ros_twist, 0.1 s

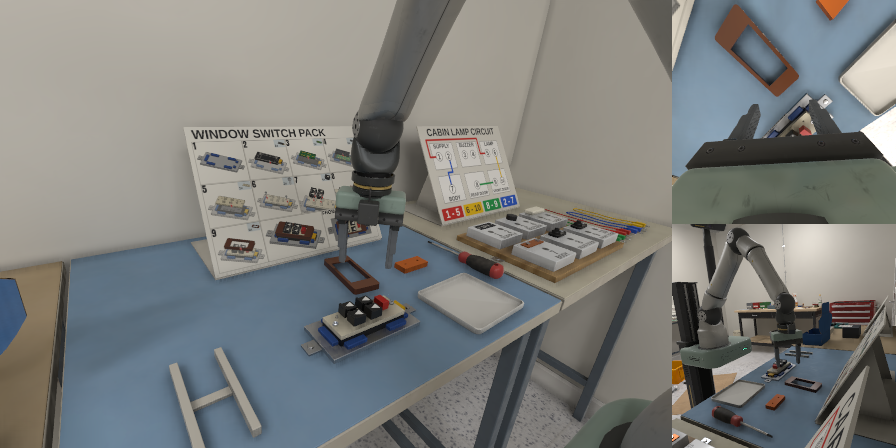R 501 -55 77, -1 0 -100, -71 -71 1, 70. Camera 91 307 346, 76 -54 -36, -56 -82 6

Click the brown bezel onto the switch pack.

twist: {linear: {x: 0.150, y: -0.052, z: -0.010}, angular: {x: 0.04, y: 0.00, z: 1.53}}
gripper: {position: 0.070}
